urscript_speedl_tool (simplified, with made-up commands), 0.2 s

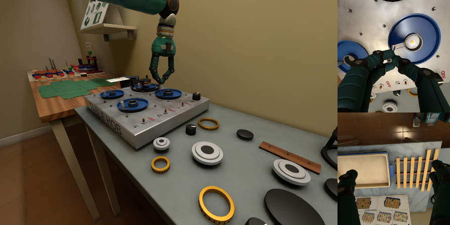R 399 -31 -308, 0 100 1, -71 0 71, 126, tips 0 -75 146, 12 74 147, -12 74 147. L -29 114 528, -11 99 2, 90 9 42, 0, tips 0 5 145, 12 -7 146, -12 -4 146. Base. Head 45 26. Camera 243, 0 44 90, 100 0 0

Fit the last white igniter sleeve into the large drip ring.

right: speedl(in_tool([0.000, 0.000, 0.000, 0.00, 0.00, 0.00]), a=5)
right: rq_move(0)
right: set_thumb([0.000, 0.000, 0.000])
right: set_index([0.000, 0.000, 0.000])
right: set_middle([0.000, 0.000, 0.000])
left: speedl(in_tool([0.005, 0.003, 0.003, -0.07, -0.06, 0.00]), a=5)
left: rq_move(255)
left: set_thumb([0.000, 0.000, 0.000])
left: set_index([0.000, 0.000, 0.000])
left: set_middle([0.000, 0.000, 0.000])
set_base([0.000, 0.000, 0.00])
set_head([0.00, 0.00])
